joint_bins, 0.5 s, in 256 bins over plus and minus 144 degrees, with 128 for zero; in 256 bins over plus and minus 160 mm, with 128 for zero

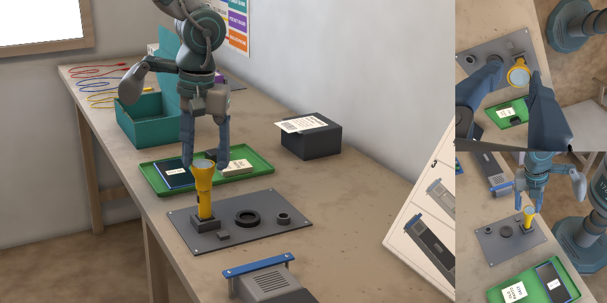R joints 4 37 106 5 43 -61, 545 -22 152, -9 6 -99, -80 59 11, 50. Torso joints 247. Camera 209 -918 590, 38 83 -41, 90 -43 -2

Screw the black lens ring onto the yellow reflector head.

127 126 130 125 124 132 142 128
